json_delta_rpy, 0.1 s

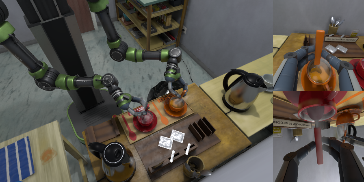R 548 197 143, 72 61 -34, -65 76 -1, 11, tips 0 -14 145, 12 15 146, -12 14 147. L 575 414 146, 92 -16 -36, -18 -98 -1, 11, tips 0 14 145, 12 -15 147, -12 -15 146. Base. Camera 895 -51 865, -52 30 -80, 53 85 -3

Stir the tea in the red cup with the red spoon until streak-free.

{"right": {"position": {"x": 3.3, "y": 6.4, "z": -0.5}, "grip": 0.00}, "left": {"position": {"x": 2.2, "y": -6.7, "z": -0.1}, "grip": 0.00}}
